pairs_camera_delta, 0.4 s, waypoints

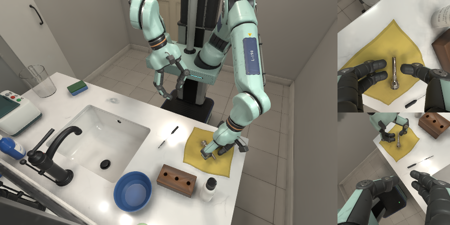R 41 -102 672, 41 71 58, -86 50 0, 31, tips 0 2 167, 15 52 178, -15 60 178. L 180 167 687, -22 69 68, -83 24 -51, 30, tips 0 27 158, 15 -25 160, -15 -26 160. Camera 649, -3 -66 -75

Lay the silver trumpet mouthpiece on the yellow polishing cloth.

R: position x=+0 y=+0 z=+0 grip=-1 thumb thumb_x=+0 thumb_y=+0 thumb_z=+0 index index_x=+0 index_y=+0 index_z=+0 middle middle_x=+0 middle_y=+0 middle_z=+0 | L: position x=+3 y=-42 z=-36 grip=+1 thumb thumb_x=+0 thumb_y=+0 thumb_z=+0 index index_x=+0 index_y=+0 index_z=+0 middle middle_x=+0 middle_y=+1 middle_z=+0
